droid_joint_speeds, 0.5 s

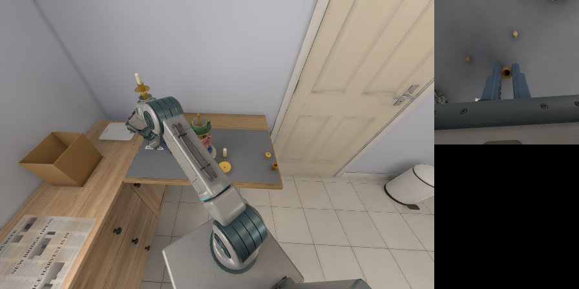R joints -7 58 11 72 -35 72 -40, 640 38 876, -17 -46 -87, -95 32 1, 14. Torso joints 542. Base. Head -31 48. Camera -9 109 1553, 58 -35 -74, -52 -86 0

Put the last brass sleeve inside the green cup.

[0.05, -0.20, 0.07, -0.02, 0.04, 0.23, -0.04, 0.92, 0.002, 0.000, 0.000, 0.000, 0.00, 0.00]
